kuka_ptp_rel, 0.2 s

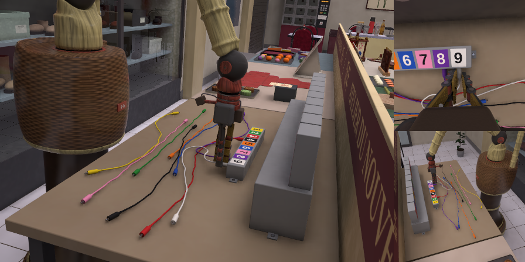R joints 14 42 32 78 0 29 -14, 608 -147 41, -3 1 -100, 0 -100 -1, 10. Torso joints 348. Base. Camera 840 -1135 486, -28 90 -34, 94 32 7

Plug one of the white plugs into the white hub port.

PTP_REL {A1 -0.08, A2 0.49, A3 -0.38, A4 -0.71, A5 -0.05, A6 0.67, A7 0.13}
GRIP(0.4)
